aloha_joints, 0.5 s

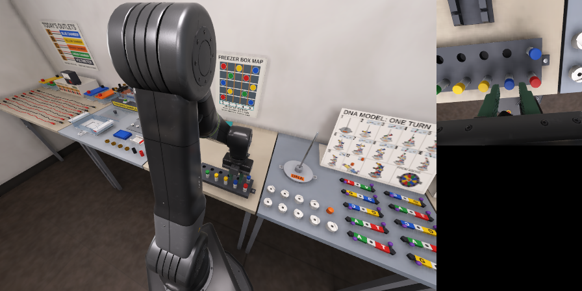R joints 45 21 113 0 45 5, 247 -282 883, 0 0 -100, -76 -65 0, 31. Torso joints 395. Base. Camera -94 -37 1443, 67 -32 -67, -43 -90 0
[0.789, 0.370, 1.977, -0.001, 0.794, 0.080, 0.28, 0.395, 0.000, 0.000, 0.000]

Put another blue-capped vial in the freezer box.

[0.789, 0.418, 1.993, -0.001, 0.729, 0.080, 0.28, 0.395, 0.000, 0.000, 0.000]
